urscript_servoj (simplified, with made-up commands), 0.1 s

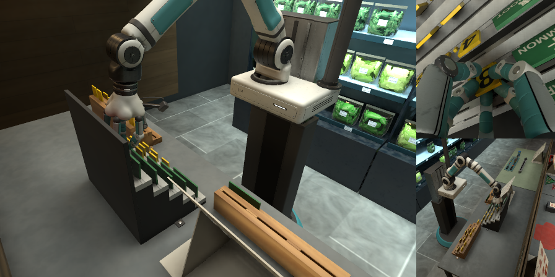R joints 3 31 94 -1 48 -2, 663 -38 200, 13 -3 -99, 99 0 13, 24, tips 0 -22 146, 18 -4 146, 10 15 146, -10 16 146, -18 -3 148. Torso joints 748. Base. Camera 925 573 627, -58 -61 -55, -74 68 3
servoj([0.0569, 0.5390, 1.6371, -0.0243, 0.8322, -0.0366])
rq_move(217)
set_thumb([0.000, -0.022, 0.146])
set_index([0.018, -0.004, 0.146])
set_middle([0.010, 0.015, 0.146])
set_ring([-0.010, 0.016, 0.146])
set_little([-0.018, -0.003, 0.148])
set_torso([0.748])
set_base([0.000, 0.000, 0.0000])

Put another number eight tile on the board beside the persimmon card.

servoj([0.0569, 0.5405, 1.6352, -0.0242, 0.8318, -0.0367])
rq_move(199)
set_thumb([0.000, -0.026, 0.146])
set_index([0.026, -0.007, 0.147])
set_middle([0.015, 0.020, 0.147])
set_ring([-0.015, 0.020, 0.146])
set_little([-0.029, -0.006, 0.146])
